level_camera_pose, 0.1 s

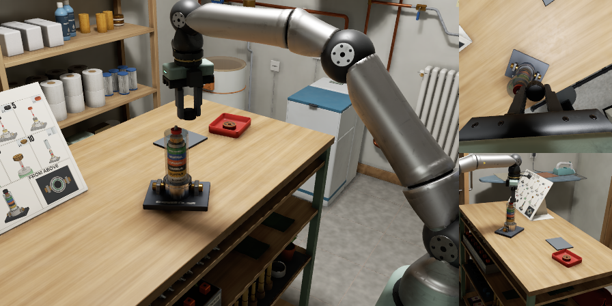R -86 424 1027, 0 100 0, 88 0 47, 32. Camera 651, 1 46 89, 100 -3 0
R478606507500600500588500547032

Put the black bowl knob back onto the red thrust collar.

R473605501500600500584500554023
